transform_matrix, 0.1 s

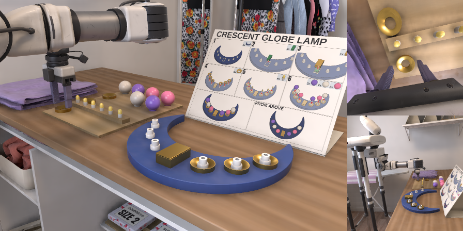R 553 317 37, 0 0 -100, 3 -100 0, 62. Base. Camera 72 -578 337, 71 61 -34, 66 -75 1
matrix: 1.000 0.027 -0.001 0.553 0.027 -1.000 -0.001 0.317 -0.001 0.001 -1.000 0.037; gripper: 0.062
base: 0.000 0.000 0.000

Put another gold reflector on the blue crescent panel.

matrix: 1.000 0.027 -0.001 0.552 0.027 -1.000 -0.002 0.316 -0.001 0.002 -1.000 0.035
